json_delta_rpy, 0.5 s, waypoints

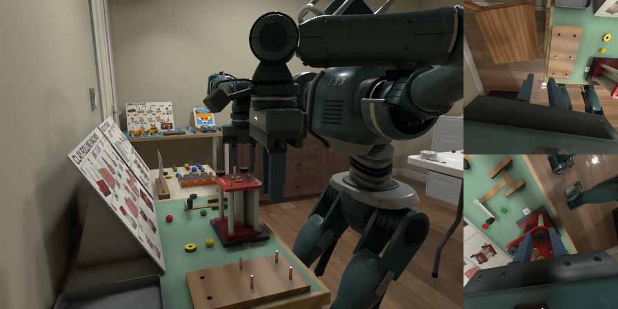R 371 15 160, 0 0 -100, -95 31 0, 33. L 454 371 227, 0 0 -100, -17 -99 0, 29. Base. Camera 633 746 372, -29 -93 -22, -95 30 -1

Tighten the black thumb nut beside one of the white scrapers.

{"right": {"position": {"x": -0.2, "y": 0.2, "z": -0.1}, "rotation": {"roll": 0.0, "pitch": 0.0, "yaw": -3.1}, "grip": 0.00}, "left": {"position": {"x": 0.1, "y": 0.0, "z": 0.1}}, "base": {"forward": -0.1, "left": 0.0, "turn_left": 0.0}}
